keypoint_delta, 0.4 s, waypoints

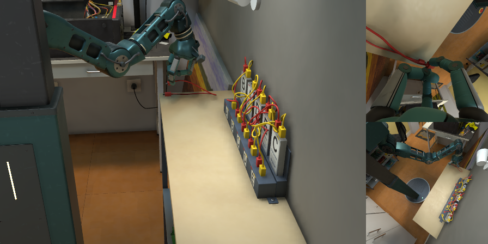R -30 611 1415, -28 96 -3, -95 -28 -12, 13, tips 0 17 118, 12 7 151, -12 7 150. Base. Camera 688, 0 48 88, 100 0 0

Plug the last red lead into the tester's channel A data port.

R447387480594493513617518519t501500500i479488486m521488486 B500500500
